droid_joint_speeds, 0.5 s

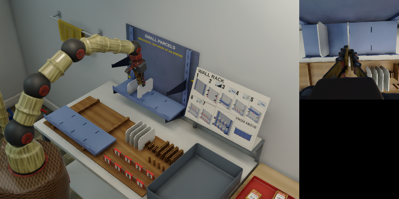R joints -24 35 22 59 0 49 0, 763 333 246, 23 11 -97, 41 -91 0, 3. Torso joints 258. Camera 92 -1260 1425, 33 73 -60, 91 -41 1

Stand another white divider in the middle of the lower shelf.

[0.00, 0.12, -0.02, -0.10, 0.00, 0.00, 0.00, 1.00, 0.000]
